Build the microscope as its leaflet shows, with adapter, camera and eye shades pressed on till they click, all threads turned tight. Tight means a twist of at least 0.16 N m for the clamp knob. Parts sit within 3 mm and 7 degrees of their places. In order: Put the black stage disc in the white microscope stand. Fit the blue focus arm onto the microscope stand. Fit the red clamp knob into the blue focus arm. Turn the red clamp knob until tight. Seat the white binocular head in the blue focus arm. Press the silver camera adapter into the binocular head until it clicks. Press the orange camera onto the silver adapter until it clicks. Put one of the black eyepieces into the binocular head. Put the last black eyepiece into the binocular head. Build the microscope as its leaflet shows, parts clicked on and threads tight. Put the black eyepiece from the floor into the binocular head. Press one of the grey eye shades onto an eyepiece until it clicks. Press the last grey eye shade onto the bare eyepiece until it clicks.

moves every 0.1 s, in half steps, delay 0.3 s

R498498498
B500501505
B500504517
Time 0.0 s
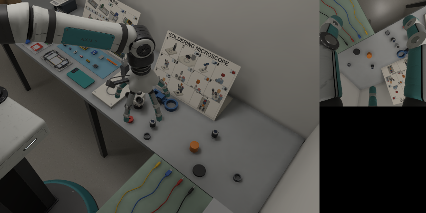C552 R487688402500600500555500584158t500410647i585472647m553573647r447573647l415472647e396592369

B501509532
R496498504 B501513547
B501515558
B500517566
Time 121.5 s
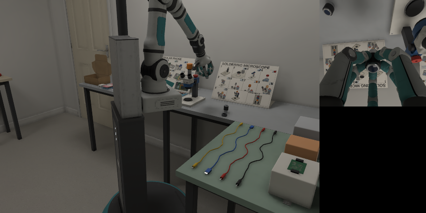C520 R576583640534586537505459591024t500482646i518494646m512517647r487518646l481494647e500469554

R425494532504490492500
R459510527504494496500
R483514517502496498500
R496506506m484477483l526511482
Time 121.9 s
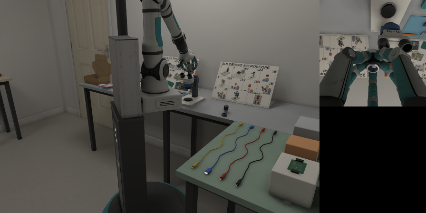C520 R551575648537581545490455589024t500482646i518494646m512517647r487518646l481494647e491469542

R500500500
hold
hold
hold
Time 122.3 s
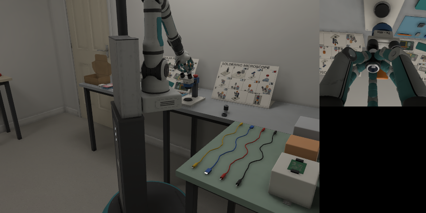C520 R545577652538579547486454588024t500482646i518494646m512517647r487518646l481494647e492469544

hold
R504500498
hold
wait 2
R500498496
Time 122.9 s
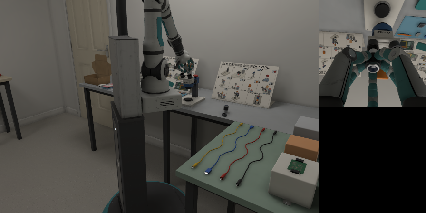C520 R546578652538580547486454588024t500482646i518494646m512517647r487518646l481494647e492469544

R502502496502500500500
R502508496502500498500
R502510498502500498500
R502508500
R504508502
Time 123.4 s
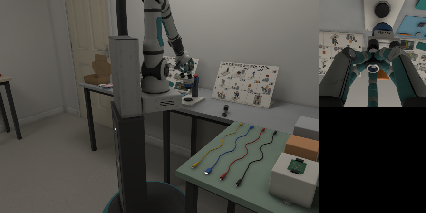C520 R546578652538579548486454588024t500482646i518494646m512517647r487518646l481494647e492469545

R504508502
R504508502
R504508502
R504508502
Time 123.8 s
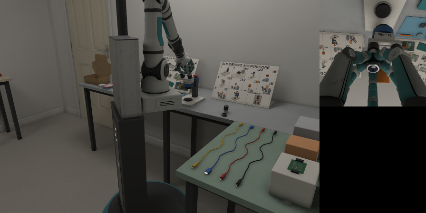C520 R547581652539579548486453587024t500482646i518494646m512517647r487518646l481494647e493469547

R504506502
R504508502
R504508502
R504508504
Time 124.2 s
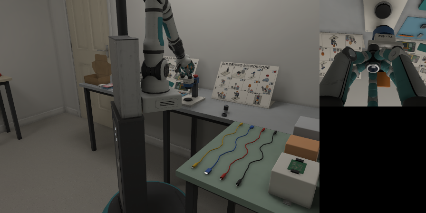C520 R547583653539579548486453587024t500482646i518494646m512517647r487518646l481494647e494469549

R502508502
R502508502
R504510504
R500498498500500500500t499518490r514477484
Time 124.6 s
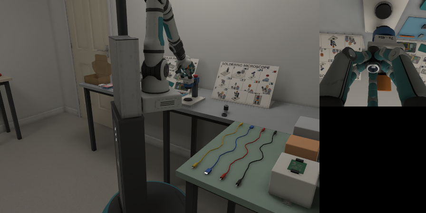C520 R548585654539579548486453587024t500482646i518494646m512517647r487518646l481494647e495469552

R500498498t500519489r515479485l528508482
hold
hold
hold
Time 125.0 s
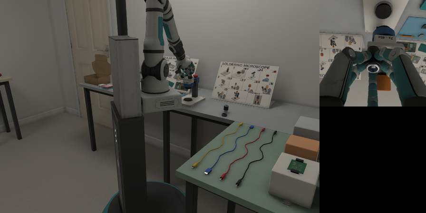C520 R548585654539578549486453587024t500482646i518494646m512517647r487518646l481494647e495469552

hold
Rl527510482
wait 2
R500500498t500513493i484505491m489484490r510486491l519507489
Rt500503498i496501498m497496498r503496498l505502498
Rt500499500i501500500m500501500r499500500l500499500
Rl499500500
Rt500499500m500500499r500500499
Ri500500499m501500499r500501499l500500499
Rt500497499i503499499m502502499r499503499l497499499
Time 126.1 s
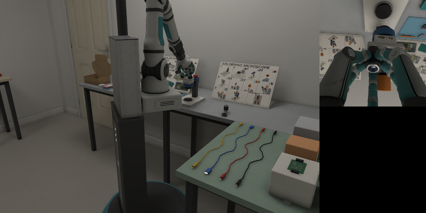C520 R548585654539578549486453587026t500481646i519494646m513518647r487519646l480494647e495469552

Rt500491500i508497500m505506500r496506500l492497499
Rt500491500i510496501r495507501l492497499
Rt500494500i506498501m503503500r497504501l495498500
Ri502499501m501501500r499501501
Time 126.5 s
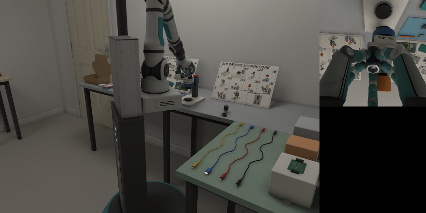C520 R548585654539578549486453587032t500478646i521494645m514520646r485521646l478493647e495469552

Rr501498500
R498494496
R494480488
R491466480
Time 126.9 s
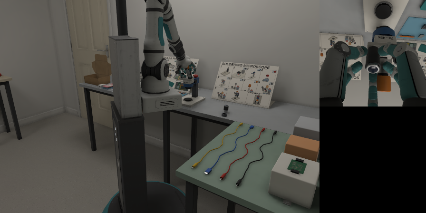C520 R548585654539578549486453587045t500470646i528491646m518524646r482526647l472490646e495469552

R495458470498500502500
R507462462494498504500
R527480459490498506500
R543498461486496506500
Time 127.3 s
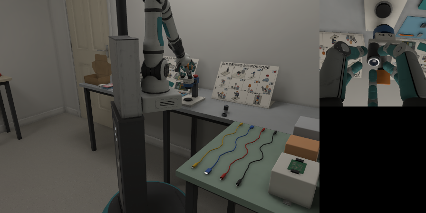C520 R547581652539578549486453587043t500470646i528491647m518524646r483524646l471490647e493469547

R555508462484496509500
R567520458482494511500
R575530454480494511500
R579538455478494513500
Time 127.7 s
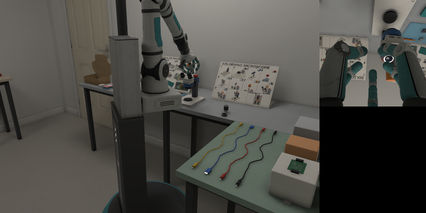C520 R553577643534584543486460590043t500470646i528491647m518524646r483524646l471490647e490469541

R581542457478494513500
R583546459478492513500
R581548459478492513500
R579550461480494513500
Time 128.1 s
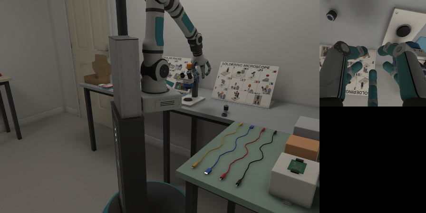C520 R569584634524592531485472595043t500470646i528491647m518524646r483524646l471490647e496469551

R579552461480494513500
R577554464480494513500l501501500
R573554466480494513500
R567556468482494511500
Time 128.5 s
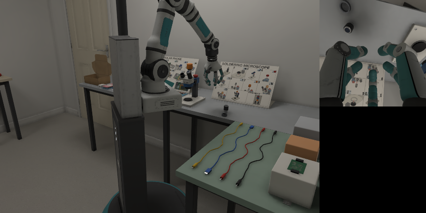C520 R587596625512598517482485597043t500470646i528491647m518524646r483524646l471490647e513472563

R557558470486494508500
R535548479490496506500
R516534490
R506516496
